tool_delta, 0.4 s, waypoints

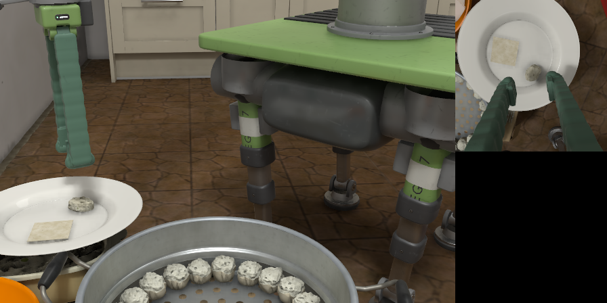R -240 299 746, 0 100 -1, -47 1 88, 53. Camera 682, 0 38 92, 100 0 0

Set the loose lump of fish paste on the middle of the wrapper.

R500500545500500500500
